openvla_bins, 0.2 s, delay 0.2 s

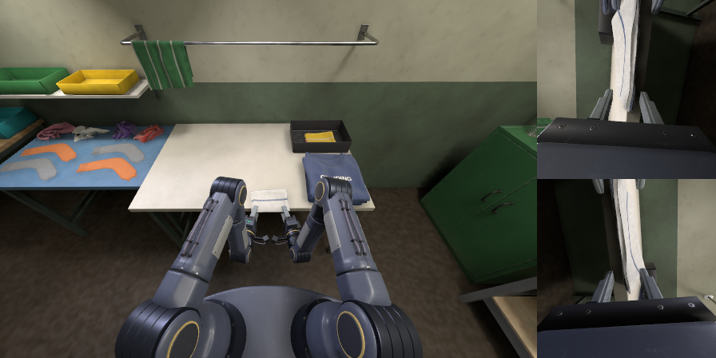R 75 162 917, -23 -61 76, 0 -78 -63, 42. L -61 160 916, 22 -61 76, 0 78 63, 44. Base. Head 0 49. Camera 1603, 0 -66 -75

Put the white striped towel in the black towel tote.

128 128 128 128 128 128 98 128 128 128 128 128 128 95 128 128 128 128 128
